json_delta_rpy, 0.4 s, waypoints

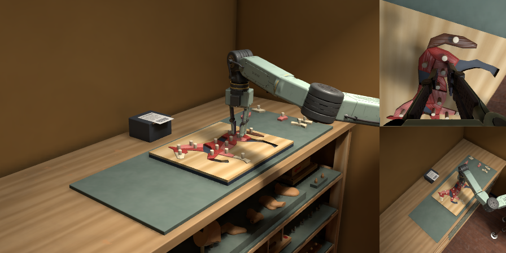R 716 215 64, -1 0 -100, -97 -25 1, 21. Base. Camera -118 1448 617, 61 -71 -34, -76 -65 0

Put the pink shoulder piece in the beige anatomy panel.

{"arm": {"position": {"x": 6.9, "y": -12.4, "z": 28.9}, "rotation": {"roll": -0.1, "pitch": 0.2, "yaw": 0.5}, "grip": 0.21}, "base": {"forward": 0.1, "left": -0.4, "turn_left": 0.0}}
